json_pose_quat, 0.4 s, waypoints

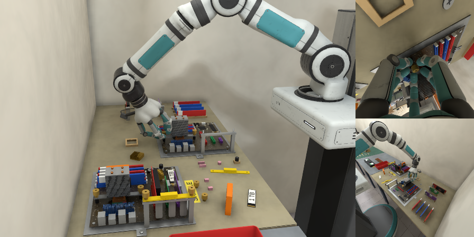R 537 -195 850, -51 -15 -85, -84 -13 53, 27, tips 0 -21 146, 20 -7 146, 13 18 147, -14 16 146, -20 -6 146. Base. Camera 681 845 1332, -18 -91 -38, -98 19 1
{"arm": {"position": [0.537, -0.195, 0.850], "rotation": [0.229, 0.735, -0.620, -0.154], "gripper": 0.027, "thumb": [0.000, -0.021, 0.146], "index": [0.020, -0.007, 0.146], "middle": [0.013, 0.018, 0.147], "ring": [-0.014, 0.016, 0.146], "little": [-0.020, -0.006, 0.146]}, "base": [0.000, 0.000, 0.000]}

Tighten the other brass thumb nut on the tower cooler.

{"arm": {"position": [0.541, -0.194, 0.858], "rotation": [0.187, 0.861, -0.427, -0.205], "gripper": 0.031, "middle": [0.012, 0.017, 0.147], "ring": [-0.018, 0.021, 0.149]}, "base": [0.000, -0.001, 0.000]}
